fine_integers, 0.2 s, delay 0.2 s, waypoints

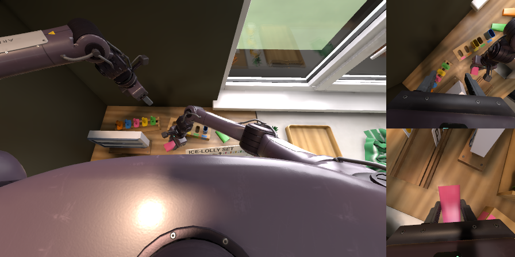R 359 120 61, -20 37 -90, 86 51 2, 46. L 485 211 351, 18 -13 -98, -77 -63 -6, 68. Base. Head 0 66. Camera 115 2 849, 40 0 -92, 0 -100 0
35909,12033,6108,-13498,-23956,-3265,4557,48492,21091,35051,27837,-13276,3353,6832,0,0,0,12,11534

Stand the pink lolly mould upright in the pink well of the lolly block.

41399,9875,13196,-13432,-21083,-5838,3579,48276,18546,33646,24962,-14866,5621,6832,4,-37,-1,10,11533
